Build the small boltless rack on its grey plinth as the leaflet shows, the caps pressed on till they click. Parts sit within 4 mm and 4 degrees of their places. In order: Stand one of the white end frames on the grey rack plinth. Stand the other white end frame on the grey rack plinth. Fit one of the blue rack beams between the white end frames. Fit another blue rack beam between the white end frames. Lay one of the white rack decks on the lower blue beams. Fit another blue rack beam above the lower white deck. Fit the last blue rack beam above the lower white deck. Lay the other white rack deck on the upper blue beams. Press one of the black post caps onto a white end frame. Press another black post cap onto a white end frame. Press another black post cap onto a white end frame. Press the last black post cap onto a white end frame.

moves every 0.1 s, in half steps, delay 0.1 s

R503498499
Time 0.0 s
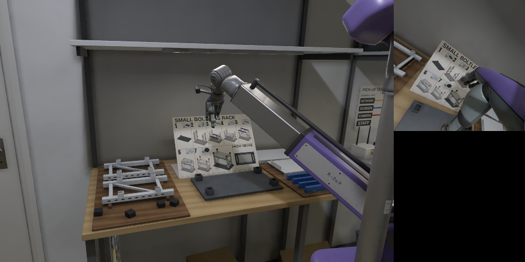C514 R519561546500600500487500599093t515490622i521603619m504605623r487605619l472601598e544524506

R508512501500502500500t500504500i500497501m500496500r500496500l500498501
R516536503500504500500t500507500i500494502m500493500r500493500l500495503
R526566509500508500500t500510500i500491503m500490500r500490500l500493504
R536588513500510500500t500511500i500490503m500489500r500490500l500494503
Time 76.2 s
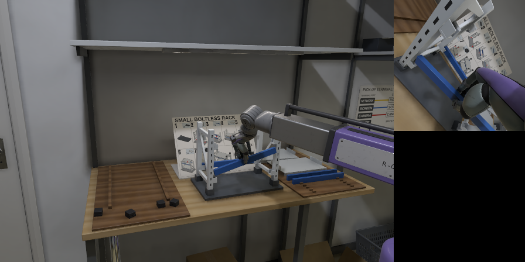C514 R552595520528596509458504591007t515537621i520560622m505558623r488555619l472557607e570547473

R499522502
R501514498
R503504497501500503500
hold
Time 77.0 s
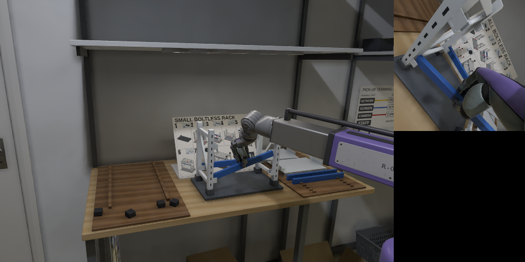C514 R551600521527596510454503589007t515537621i520560622m505557623r488555619l472557607e571551474

R506516500495500513500
R506522500494500519500t498518493i501490498m500491496r500496498
R506524500493500521500
R508524501493502521500
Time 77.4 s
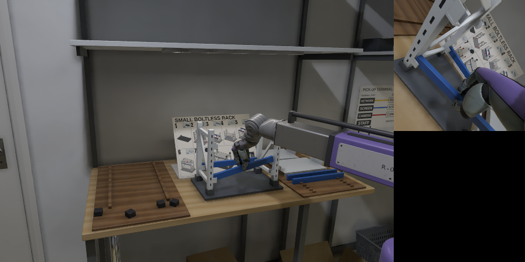C514 R552604522515599506454502589007t515536622i521559622m505557623r487555619l472557607e576554476

R506524500493500521500
R506520500494500519500t498519491i499493498m500492496r501498499
R507516498495500515500
R505508498
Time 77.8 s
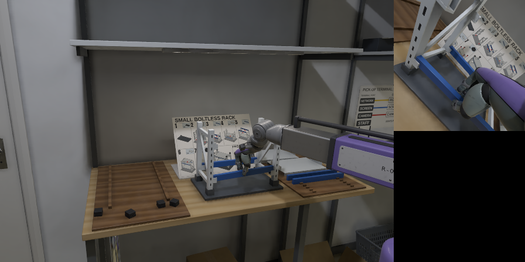C514 R552609522502600501454500589007t515536622i521559622m504557623r488555619l472557607e582559478

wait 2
R503498499t499514494i500494498m500494497r500499499
Rt499505498i500498499m500498499r500499500
Rt500499500i500501500m500501500r500501500
Rl500501500
Rt500499500i500501500m500501500r500501500l500502500
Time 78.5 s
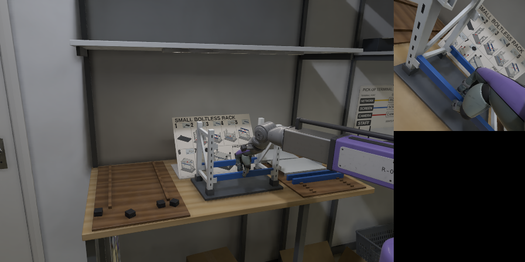C514 R552610522502600501454500589010t515535622i521561622m504558623r488556619l472557607e583559478

Rm500501500r500501500
Rt500497500i500503501m500503500r500503500l500504500
Rt500495500i500505501m500506500r500508500l500507500
Ri500504501r500508500l500508500
